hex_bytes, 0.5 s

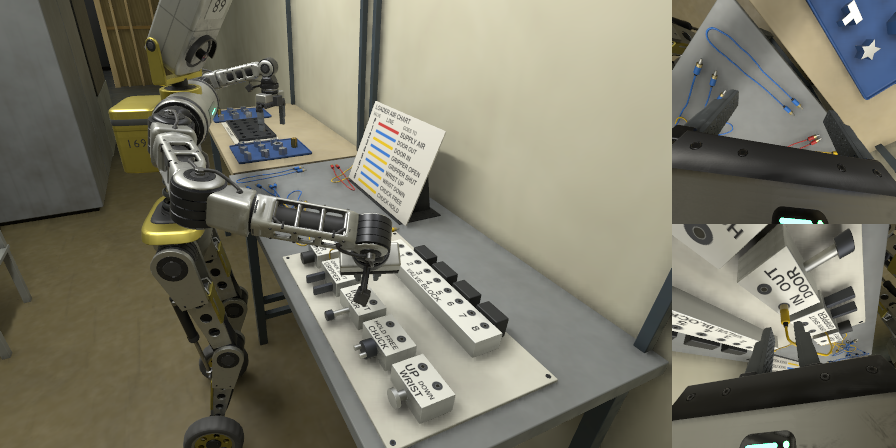R 65 508 689, 3 81 58, -100 4 -1, 26. L -244 424 1542, 0 100 0, 52 0 85, 110. Base. Camera 1491, 0 49 87, 100 0 0

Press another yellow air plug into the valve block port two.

52A72C82693D87A3C5C7F800800800800800800000800800800
